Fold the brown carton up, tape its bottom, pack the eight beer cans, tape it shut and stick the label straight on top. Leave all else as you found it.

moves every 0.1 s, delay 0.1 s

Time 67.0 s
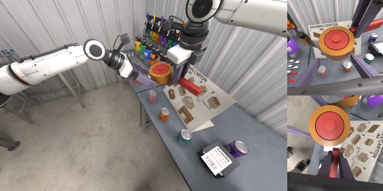C546 R538564336514594529574470560022e596511286 L508571347574562526534500406100e397541288 E500546

R529483516510471476500e508488490
R529481517510472476500e512489487
R526480518511472477500e516493486
R525481518511473478500e520497484
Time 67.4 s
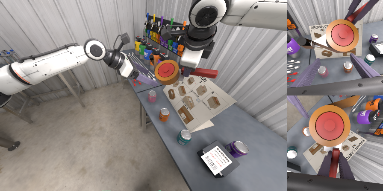C546 R550557344529580552526441576022e600507281 L508571348574561527535500406100e397541287 E500546

R524481518511473478500e524500481
R524480517510473478500e528503477
R517484512508479483500e523504480
R508491505504490492500
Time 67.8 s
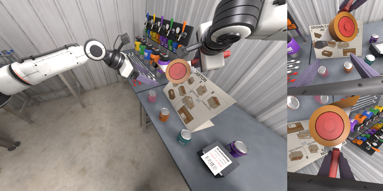C546 R559549351527562574478430567022e610507273 L508571348574561528535500406100e397541287 E500546

hold
hold
hold
hold
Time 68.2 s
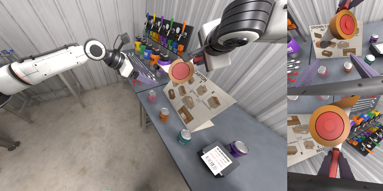C546 R559549351527561575475430567022e611507272 L508571348574561528535500406100e397541287 E500546

hold
hold
R500499499500500502500 L501499499
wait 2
L499500500
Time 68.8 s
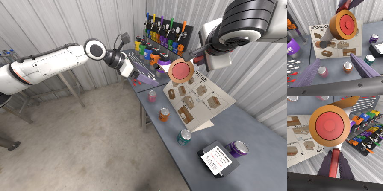C546 R560549351526561574476430567022e611507272 L508571348574561528535500406100e397540288 E500546

hold
B500500497
B500500492
B500500487
